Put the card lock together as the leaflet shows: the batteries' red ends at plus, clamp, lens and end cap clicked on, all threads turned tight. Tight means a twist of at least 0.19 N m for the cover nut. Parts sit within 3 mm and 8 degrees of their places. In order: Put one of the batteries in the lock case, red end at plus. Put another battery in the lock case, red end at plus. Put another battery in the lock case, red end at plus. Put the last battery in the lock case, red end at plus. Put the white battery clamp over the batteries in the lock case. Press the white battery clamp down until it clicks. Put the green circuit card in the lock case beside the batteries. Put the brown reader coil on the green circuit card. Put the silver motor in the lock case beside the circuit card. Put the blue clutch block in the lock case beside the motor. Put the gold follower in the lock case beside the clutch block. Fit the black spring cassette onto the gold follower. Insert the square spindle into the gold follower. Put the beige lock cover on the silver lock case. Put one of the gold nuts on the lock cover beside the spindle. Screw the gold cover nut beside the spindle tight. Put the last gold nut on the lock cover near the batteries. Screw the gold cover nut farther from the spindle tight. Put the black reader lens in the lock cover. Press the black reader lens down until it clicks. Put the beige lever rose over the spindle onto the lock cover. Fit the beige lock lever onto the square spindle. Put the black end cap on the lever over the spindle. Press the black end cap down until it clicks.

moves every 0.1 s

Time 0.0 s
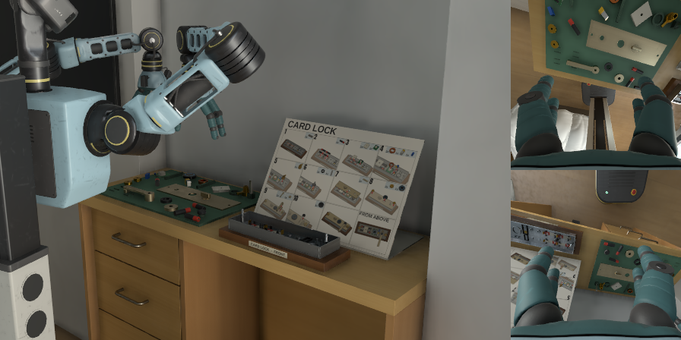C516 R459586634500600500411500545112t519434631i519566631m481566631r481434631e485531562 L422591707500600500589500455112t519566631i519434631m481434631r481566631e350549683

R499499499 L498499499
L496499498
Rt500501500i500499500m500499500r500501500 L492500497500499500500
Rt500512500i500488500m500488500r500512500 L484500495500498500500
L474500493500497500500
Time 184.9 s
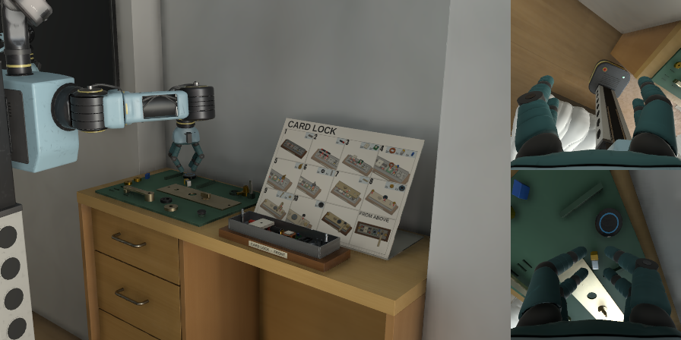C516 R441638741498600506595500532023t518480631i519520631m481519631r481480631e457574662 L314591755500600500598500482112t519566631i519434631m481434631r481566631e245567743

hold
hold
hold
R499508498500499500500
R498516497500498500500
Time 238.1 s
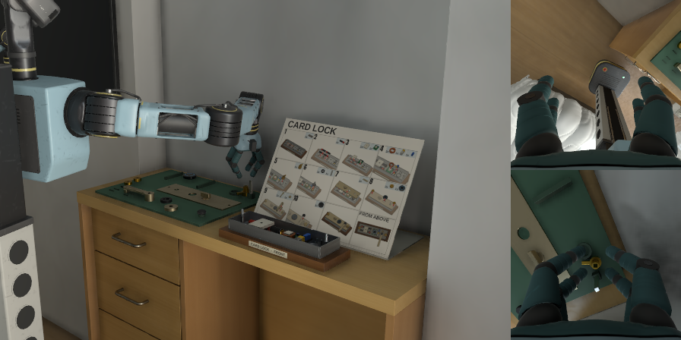C516 R487635715490597522591500541027t519479631i519521631m481522631r481479631e475582628 L316591728500600500600500492112t519566631i519434631m481434631r481566631e248566709

hold
hold
R499508499501498500500
R498516498501496500500
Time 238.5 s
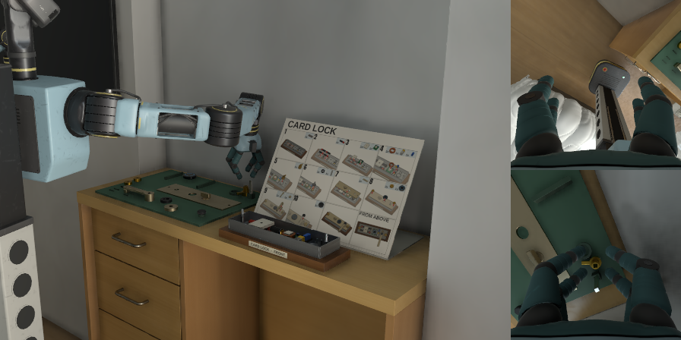C516 R487636715490597522591500542027t519479631i519521631m481522631r481479631e475582628 L316591728500600500600500492112t519566631i519434631m481434631r481566631e248566709

R498522498501496500500
R499521498500496500500
R499517498
R499513499
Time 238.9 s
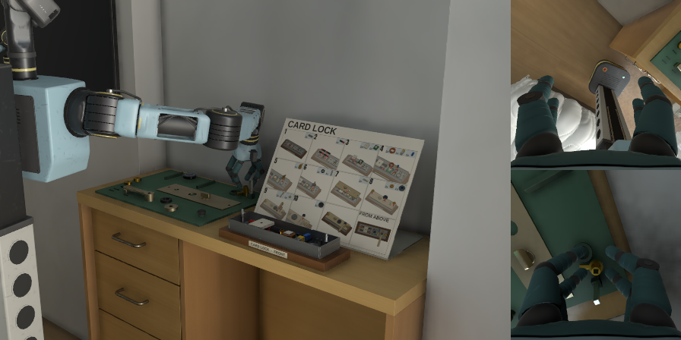C516 R487643715489597521589500546027t519479631i519521631m481522631r481479631e475584628 L316591728500600500600500492112t519566631i519434631m481434631r481566631e248566709

R499509499
hold
hold
hold
R499500499t500506500i500495500m500494500r500505500
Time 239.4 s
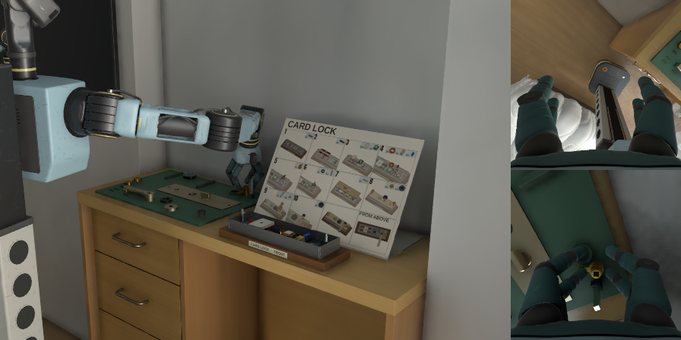C516 R487645715489597521589500546027t519479631i519521631m481522631r481479631e475585628 L316591728500600500600500492112t519566631i519434631m481434631r481566631e248566709

hold
Rt500506500i500495500m500494500r500505500
Rt500505500i500495500m500494500r500505500
Rt500503499i500496499m500496499r500504499
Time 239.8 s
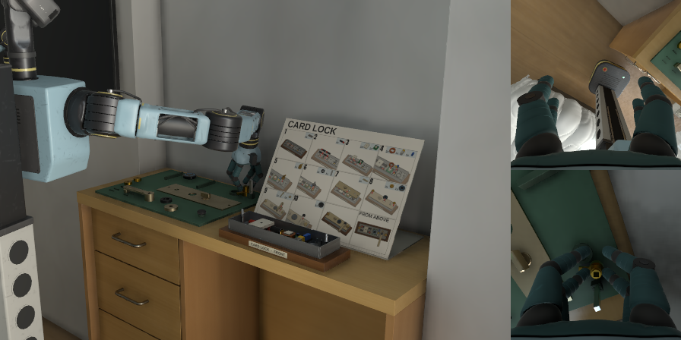C516 R487645715489597521589500546015t519485631i519516631m481516632r481484631e475585628 L316591728500600500600500492112t519566631i519434631m481434631r481566631e248566709

Rt500505498i500492497m500491497r500508497
Rt500506497i500489495m500487494r500512495
hold
hold
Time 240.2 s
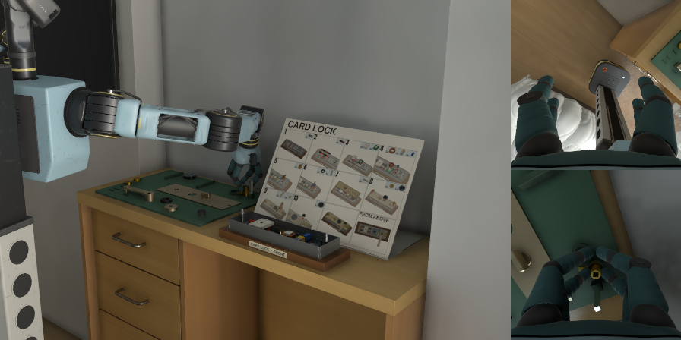C516 R487645715489597521589500546000t519491629i519507628m481514631r481485631e475585628 L316591728500600500600500492112t519566631i519434631m481434631r481566631e248566709

R500497499
R500494499
R500490499
R499487499
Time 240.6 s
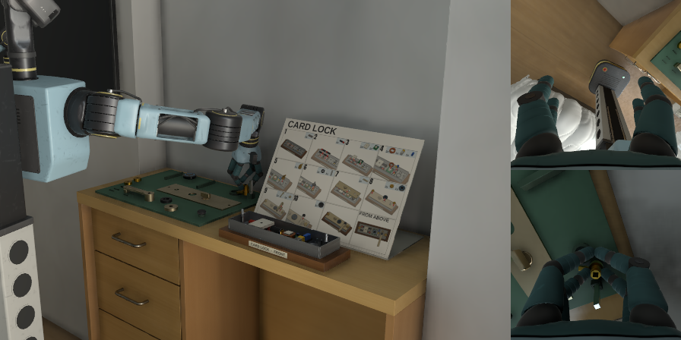C516 R487644715489597522589500546000t519492629i519506627m481514631r481485631e475585628 L316591728500600500600500492112t519566631i519434631m481434631r481566631e248566709

R499485499
R500484499
R500487500
R500491499
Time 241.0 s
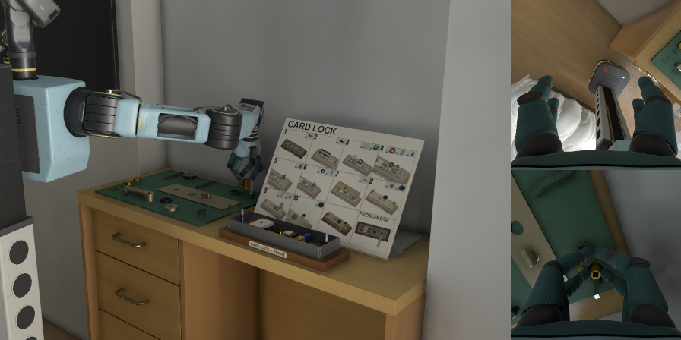C516 R487639715489597522589500546000t519492629i519506627m481514631r481485631e475583628 L316591728500600500600500492112t519566631i519434631m481434631r481566631e248566709

R499495499
hold
hold
hold
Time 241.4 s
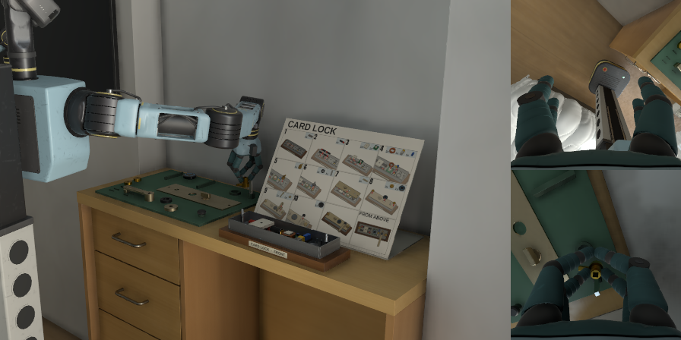C516 R487638714489597521589500546000t519492629i519506627m481514631r481485631e475583628 L316591728500600500600500492112t519566631i519434631m481434631r481566631e248566709

R500484496501502500500
R501468491501505500500
R503451478501513500500
R505444463501523501500
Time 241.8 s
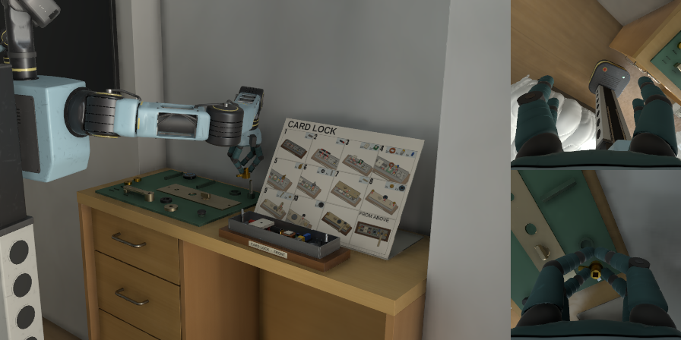C516 R488628711491597523592499538000t519492629i519506627m481514631r481485631e476580624 L316591728500600500600500492112t519566631i519434631m481434631r481566631e248566709

R508445447501532501500
R511452436502539501500
R514461429502544501500
R516469425502548501500
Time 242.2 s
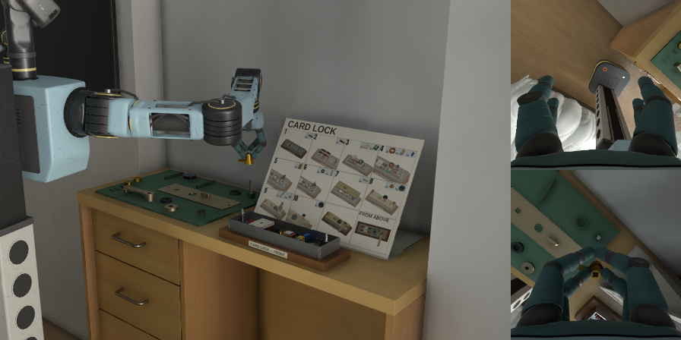C516 R492613691502596528600499495000t519492629i519506627m481514631r481485631e476574605 L316591728500600500600500492112t519566631i519434631m481434631r481566631e248566709

R518476423502550501500
R519481422502551500500
R521486421502551499500e471491440
R523490421502552499500e469496447
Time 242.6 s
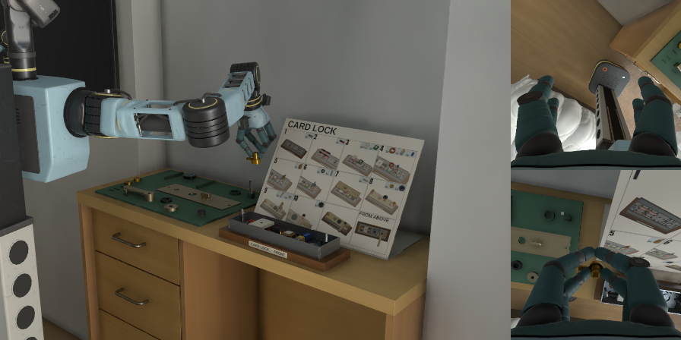C516 R499607666518595526582500442000t519492629i519506627m481514631r481485631e469570582 L316591728500600500600500492112t519566631i519434631m481434631r481566631e248566710

R525494422502552499500e468497454
R526499423501553499500e469496461
R528503423501553498500e471496468
R530506424500553498500
